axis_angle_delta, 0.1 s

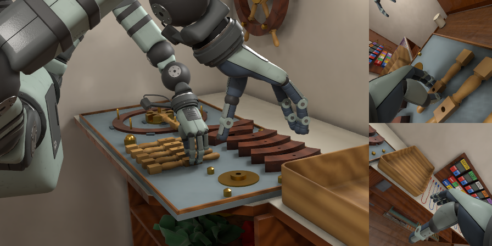R 441 -411 240, 0 1 -100, 100 7 0, 81, tips 13 -10 103, 18 89 104, 3 90 105, -11 90 102. L 416 94 29, 1 0 -100, -26 97 0, 16, tips 13 -23 105, 20 -51 105, 5 -51 106, -8 -33 55. Base. Camera 267 -1051 438, 11 96 -27, 99 -14 -7

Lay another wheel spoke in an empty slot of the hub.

left position: 0.0 0.0 0.0; gripper: 0.1; thumb: 0.2 -1.9 -0.6; index: -0.1 0.6 -0.3; middle: 0.0 0.6 -0.4; ring: 0.0 0.0 -0.3
base: 0.0 0.0 0.0
